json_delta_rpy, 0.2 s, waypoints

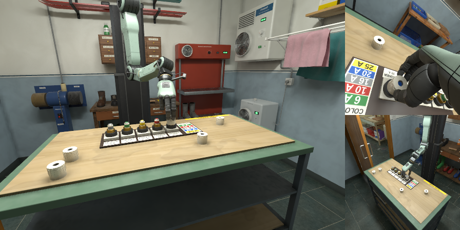R 534 106 91, 1 1 -100, 95 -31 0, 32, tips 19 30 148, 31 82 150, 8 80 149, -14 51 68. Base. Camera 1236 -121 300, -91 31 -27, 32 95 -2

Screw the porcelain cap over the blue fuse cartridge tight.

{"arm": {"position": {"x": 0.7, "y": 1.5, "z": 0.0}, "rotation": {"roll": -0.7, "pitch": 0.3, "yaw": -14.1}, "grip": 0.15, "thumb": {"thumb_x": 5.5, "thumb_y": 30.0, "thumb_z": -9.1}, "index": {"index_x": -2.0, "index_y": -14.9, "index_z": -4.2}, "middle": {"middle_x": -0.2, "middle_y": -13.1, "middle_z": -5.2}, "ring": {"ring_x": 0.0, "ring_y": 0.5, "ring_z": 0.1}}, "base": {"forward": -0.1, "left": 0.0, "turn_left": 0.0}}
